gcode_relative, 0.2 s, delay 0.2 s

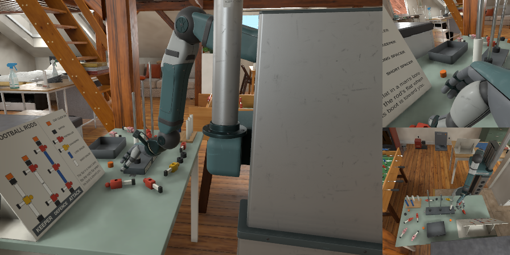R 281 571 76, -27 67 -69, 93 37 0, 44, tips 15 17 124, 21 76 125, 4 77 125. Base. Camera -611 123 504, 94 20 -28, 21 -98 0

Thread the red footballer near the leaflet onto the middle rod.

G91 G1 X-5.7 Y2.2 Z-22.8 A0.0 B-0.2 C0.6 S36.4
M100 (thumb) -0.1 5.2 0.0
M100 (index) 0.0 -4.2 0.0
M100 (middle) 0.0 -4.2 -0.1
